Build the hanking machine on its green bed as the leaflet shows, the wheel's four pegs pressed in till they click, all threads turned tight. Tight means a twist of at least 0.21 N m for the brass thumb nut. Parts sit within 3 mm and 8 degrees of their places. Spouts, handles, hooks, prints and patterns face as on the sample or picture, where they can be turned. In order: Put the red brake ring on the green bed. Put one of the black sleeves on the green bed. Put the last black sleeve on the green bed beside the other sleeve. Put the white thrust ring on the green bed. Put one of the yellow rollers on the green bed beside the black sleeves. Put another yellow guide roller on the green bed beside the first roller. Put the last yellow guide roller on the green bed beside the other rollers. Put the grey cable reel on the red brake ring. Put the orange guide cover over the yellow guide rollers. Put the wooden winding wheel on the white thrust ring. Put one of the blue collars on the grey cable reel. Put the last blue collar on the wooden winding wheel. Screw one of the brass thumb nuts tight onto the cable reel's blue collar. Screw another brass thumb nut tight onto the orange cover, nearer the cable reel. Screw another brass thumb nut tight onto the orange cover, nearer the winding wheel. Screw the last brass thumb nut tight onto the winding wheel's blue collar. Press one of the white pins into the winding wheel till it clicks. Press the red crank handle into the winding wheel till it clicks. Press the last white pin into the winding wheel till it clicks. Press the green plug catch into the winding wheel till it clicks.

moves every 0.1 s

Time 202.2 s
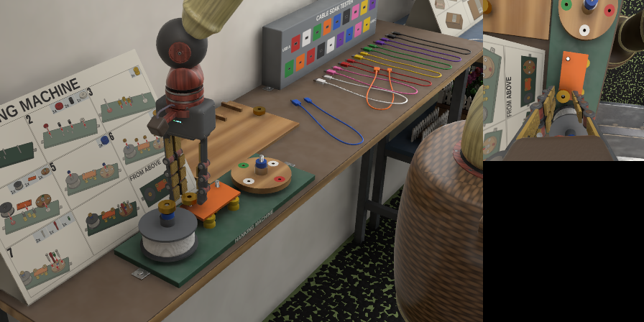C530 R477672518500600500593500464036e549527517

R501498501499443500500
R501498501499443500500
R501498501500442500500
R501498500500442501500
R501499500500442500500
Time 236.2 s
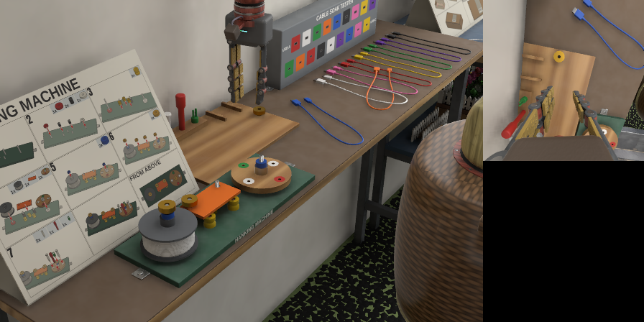C530 R505666610499600500592501462040e565527559

R514505544501495500500
R513508537501496500500
R510510528
R506511517
R503511507
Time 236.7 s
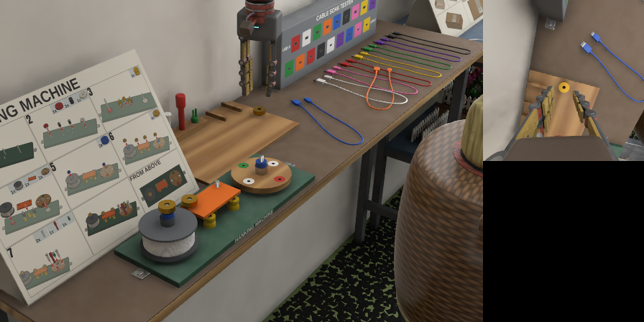C530 R510671627499600500595501467040e566533570

R501508500
hold
hold
hold
hold
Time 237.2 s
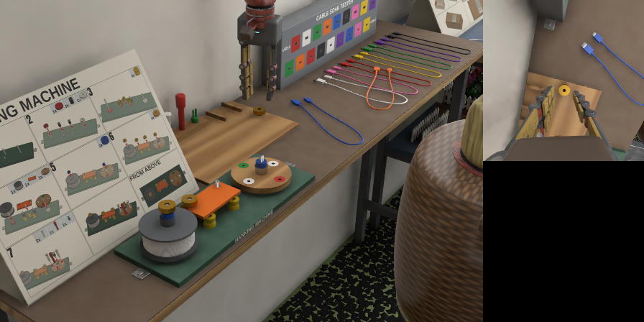C530 R510673628499600501595501467040e565534570

hold
hold
hold
R500498498
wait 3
R502505500
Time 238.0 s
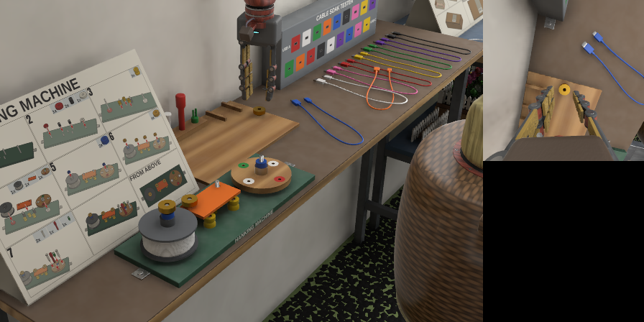C530 R510673627499600501595501467040e565534570

R503511500
R503517499
R502517500
R501515499
R501509499
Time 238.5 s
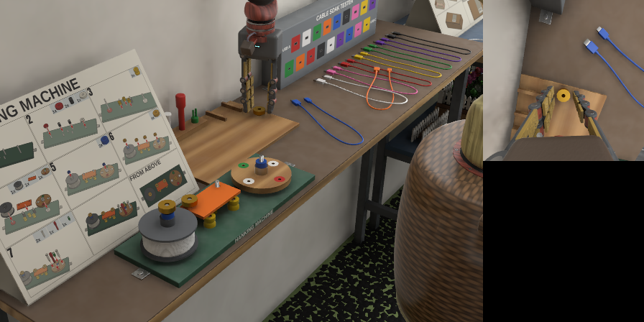C530 R511682628499600500595501467040e563539573

R501503499
hold
hold
R500499499500500500460
hold
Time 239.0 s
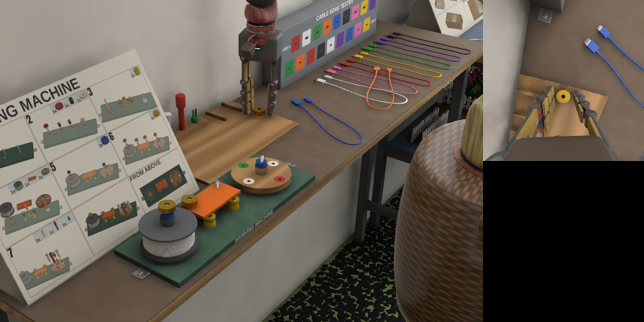C530 R511682627499600500595501467040e562539573

hold
R501498500
hold
hold
hold
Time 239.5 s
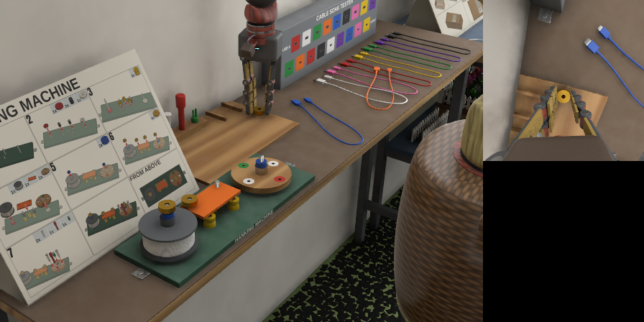C530 R511682628499600500595501467027e562539573

hold
hold
hold
R501497499
R501491499
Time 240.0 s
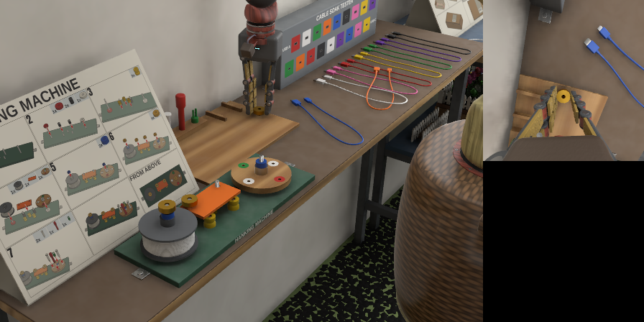C530 R511682628499600500595501467027e562539573

R500485499
R500477499
R501474499
R501477500
R501484500
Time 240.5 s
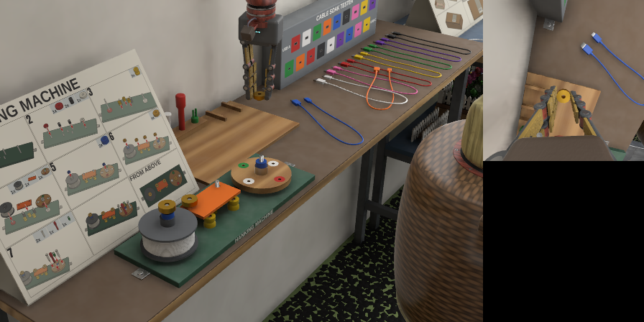C530 R511672628499600501595501467027e565534570

R500492499500500500500
hold
R501499499
hold
hold
hold
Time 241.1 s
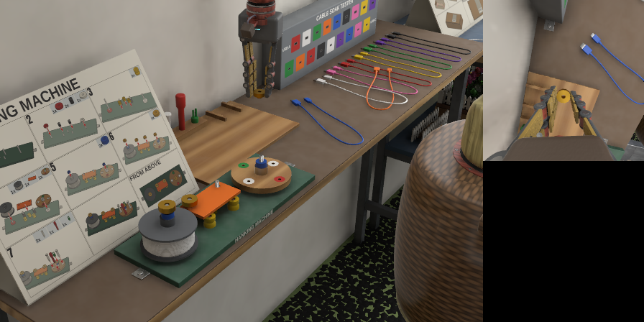C530 R511671628499600501595501467027e566533570

R499493495
R498488488500498500500
R495484476500492500500
R493485466500485500500
R491488461500475500500
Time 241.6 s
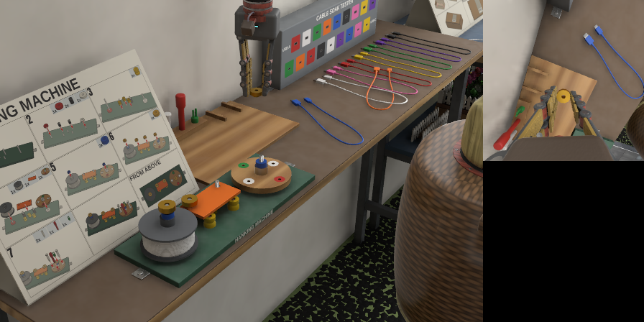C530 R508666617499600501598501482027e567529564

R491490462499468500500
R491492464499465500500
R492493464499464500500
R492493464499463500500
R492493465499463500500
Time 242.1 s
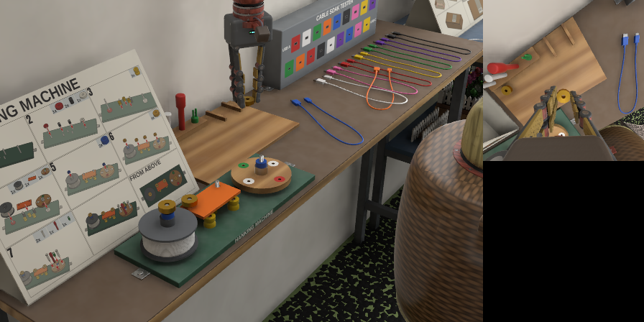C530 R503663598499600500590501545027e567524553

R493494465499464500500
R493495465499464500500
R492494465499464500500
R492494465499464500500
R492494465500464501500
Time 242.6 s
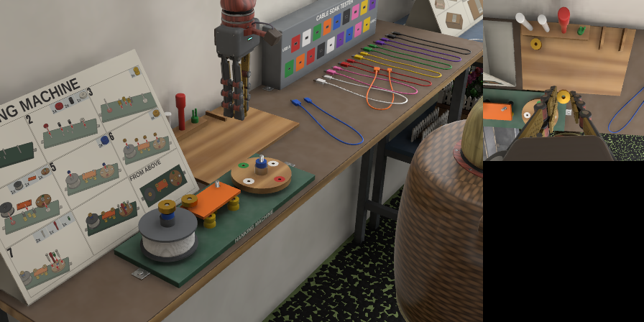C530 R498661580500600500544500590027e566521544

R493495465500464501500
R493495465499464500500
R492494465499464500500
R493495465499464500500
R493495465499464500500
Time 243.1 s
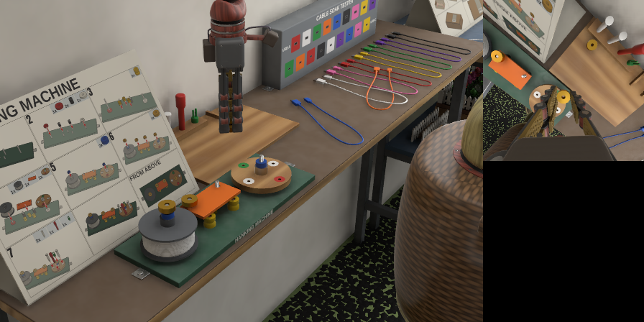C530 R494659561500600500481500598027e566519535

R493495465499464500500
R492495465499463501500
R492496464499463501500
R492496463499465501500
R492497463499472500500
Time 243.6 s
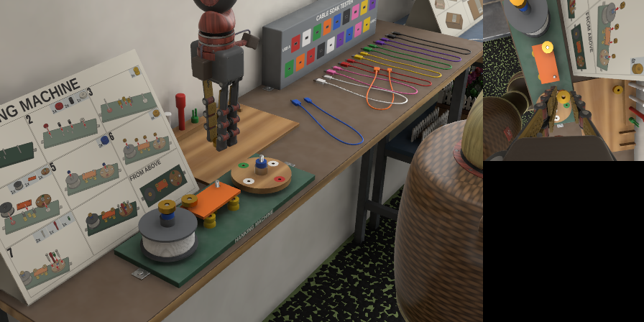C530 R489658542500600500426500567027e565518527

R493498465499480500500
R494501472500489500500
R496502480
R499505490499499501500
R501506497
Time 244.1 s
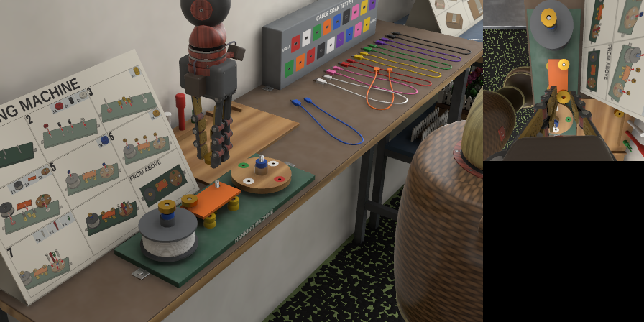C530 R487660531500600500417500556027e563519522

R502505500
hold
hold
R502498500
hold
R502498501
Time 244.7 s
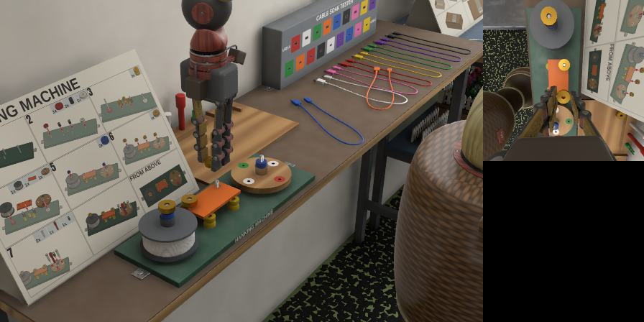C530 R487661531500600500417500556027e562519522

R502498502
R503498502
hold
hold
hold
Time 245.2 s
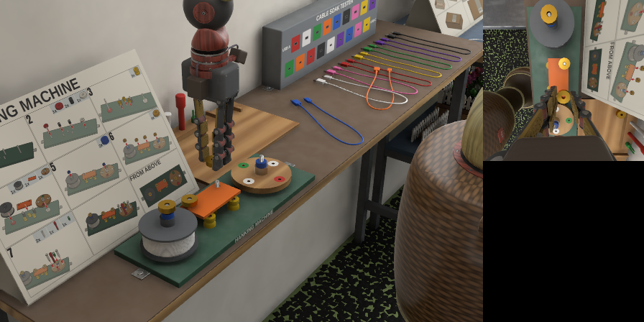C530 R487661531500600500417500556027e562519522

R502503503499500501500
R503508505497500502500
R505515507496500502500
R505517507496500503500
R504516504497500502500
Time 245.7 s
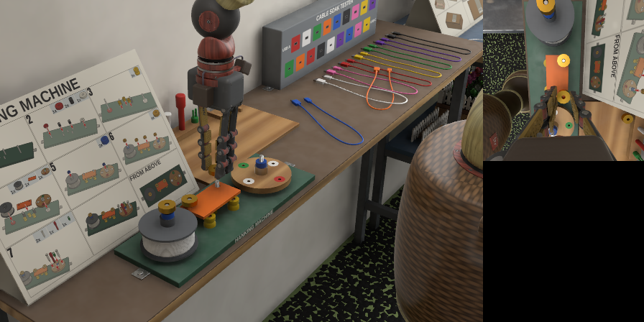C530 R488668534497600494417500556027e560521525

R503511502
R502508500
R501506500
R501505500
R501504500
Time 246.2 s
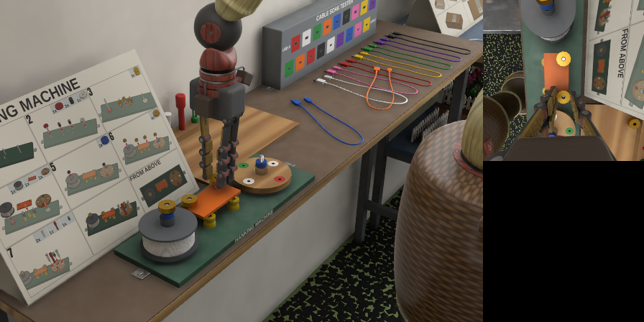C530 R488672534496600494417500556027e558524526

R501502500
hold
hold
R501500501500500500510
R502498501500500500509
R502498502503500499500
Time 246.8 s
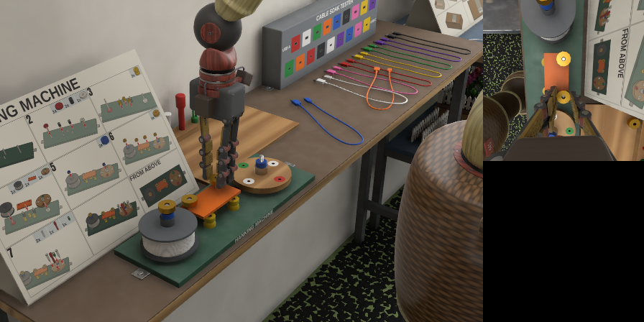C530 R488672534497600494417501556027e558524526

R503498502506500497490
R503498502506500497490
R502498502503500499471
hold
R501498501500500500500
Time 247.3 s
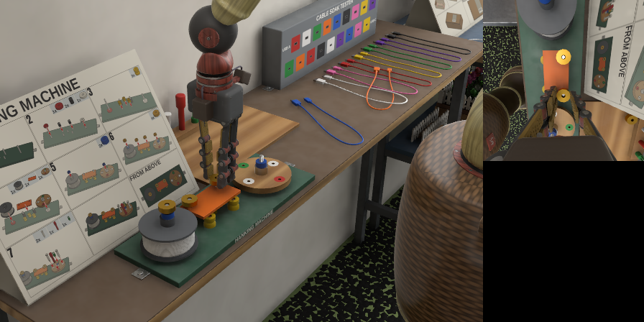C530 R489672535500600500417500556027e557524524

hold
R501498501500504500500
R502499501500522500500
R502500501500543500500
R501500501500555500500
